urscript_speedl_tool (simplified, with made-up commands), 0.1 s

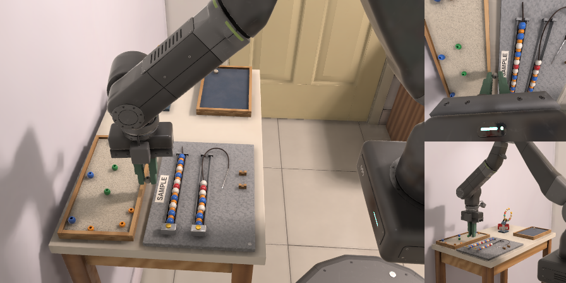R -130 591 572, 0 100 0, 100 0 4, 13. Base. Camera 637, 0 66 75, 100 0 0

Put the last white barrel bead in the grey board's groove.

speedl(in_tool([0.161, 0.170, -0.002, 0.00, 0.00, 0.00]), a=5)
rq_move(234)
set_base([0.000, 0.000, 0.00])
